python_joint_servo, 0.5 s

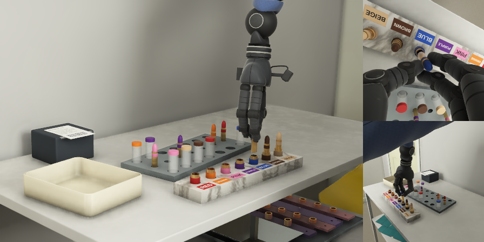R joints 116 33 -115 125 -59 14 87, 601 -52 105, -4 18 -98, -9 98 18, 0, tips 0 -11 175, 15 15 179, -15 0 173. Torso joints 571. Camera 67 1276 472, 47 -85 -24, -87 -49 2
arm.servo_j([2.025, 0.571, -2.006, 2.184, -1.030, 0.243, 1.518])
arm.gripper.move(0.000)
arm.move_thumb(0.000, -0.011, 0.175)
arm.move_index(0.015, 0.015, 0.179)
arm.move_middle(-0.015, 0.000, 0.173)
torso.move(0.571)

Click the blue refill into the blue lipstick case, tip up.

arm.servo_j([2.002, 0.568, -2.013, 2.183, -1.025, 0.216, 1.512])
arm.move_thumb(0.000, 0.010, 0.164)
arm.move_index(0.015, -0.012, 0.166)
arm.move_middle(-0.015, -0.008, 0.169)
